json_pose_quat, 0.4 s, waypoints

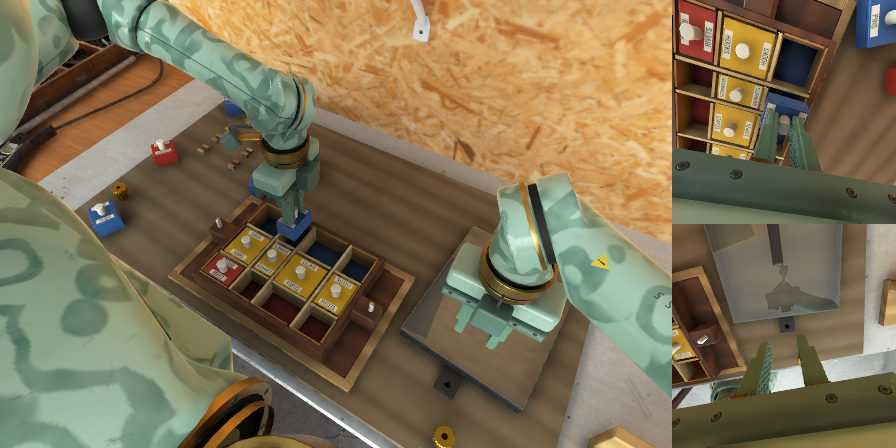R 397 -299 156, 0 0 -100, 1 -100 0, 30. L 458 33 116, 0 0 -100, 100 7 0, 15. Base. Camera 114 -270 639, 53 34 -78, 54 -84 0
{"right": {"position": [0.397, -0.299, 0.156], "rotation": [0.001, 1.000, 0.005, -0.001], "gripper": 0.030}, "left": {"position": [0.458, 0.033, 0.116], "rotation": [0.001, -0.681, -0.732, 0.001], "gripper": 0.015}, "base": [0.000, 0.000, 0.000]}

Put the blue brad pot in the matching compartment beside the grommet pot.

{"right": {"position": [0.398, -0.299, 0.156]}, "left": {"position": [0.457, 0.033, 0.111], "gripper": 0.009}}
